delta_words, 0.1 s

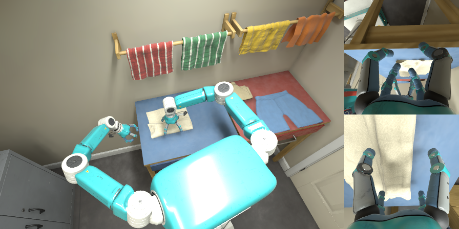R -49 1008 592, 1 100 -1, -56 0 -83, 126, tips 0 -73 123, 72 0 123, 0 72 123, -72 0 123. L -282 1009 529, 49 87 11, -74 34 57, 52, tips 0 53 123, 31 0 123, 0 -12 123, -32 0 123. Base. Camera 1868, -4 83 56, 100 5 0

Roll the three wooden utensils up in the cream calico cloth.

R left 3 down 5 away 6t500500500i500500500m500500500r500500500 L right 0 close 1t500499500i500500500m500500500r500500500 B500500500
